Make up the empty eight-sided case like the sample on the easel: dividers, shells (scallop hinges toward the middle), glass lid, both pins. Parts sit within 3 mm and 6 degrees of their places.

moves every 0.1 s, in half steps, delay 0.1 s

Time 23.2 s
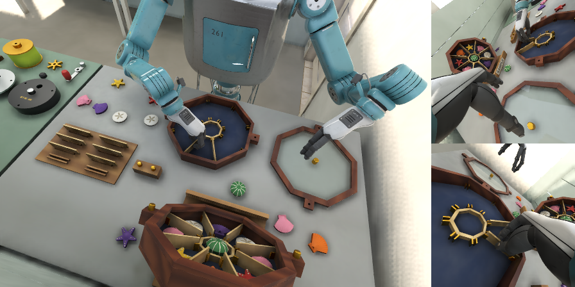C557 R494646347507600497578493438000t515541624i522555625m504555625e434622418 L584621333500600500586500551096t515512623i521394624m504394625e622620392

Ri500501500m500501500
Rt500499500i500502500m500502500
Rt500499500i500502500m500503500
R500496500t500498500i500503500m500503500
R500474500497500500500t500492500i500506500m500506500
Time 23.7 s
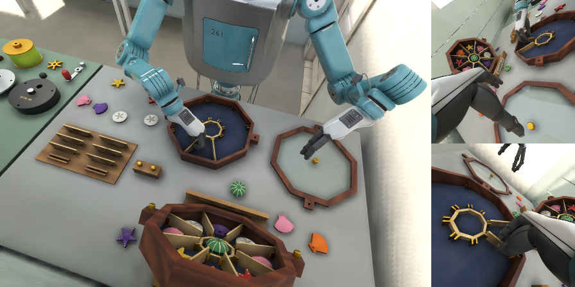C557 R494646347507600498578494438004t515539625i522558625m504558625e434622418 L584621333500600500586500551096t515512623i521394624m504394625e622620392

R496448499497504500500m500504500
R476438492502520501500i499502500m500502500
R451440486504538501500i499500500
R420462477504548501500
R397486470504550501500
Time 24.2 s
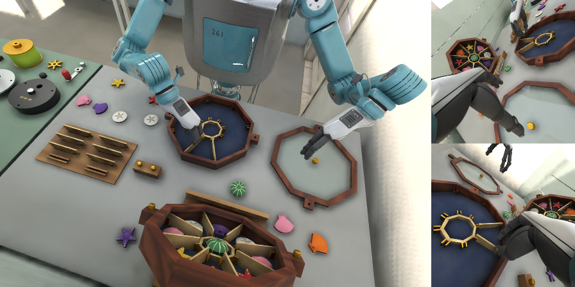C557 R487633345506600498566494425016t515531625i521562625m504562625e430617417 L584621332500600500586500551096t515512623i521394624m504394625e622620392

R386500469503550502500
R384502468503550502500
R384500468503550502500
R385498466503550502500
R385500466502550504500
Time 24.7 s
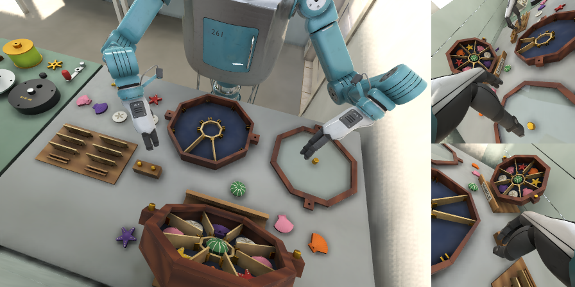C557 R457633337504600499525498403016t515531625i521562625m504562625e422614420 L584621333500600500586500551096t515512623i521394624m504394625e622620392

R385502466502550504500
R390504470502550504500
R400510473500546503500
R430524480500538503500
R461534488500526503500
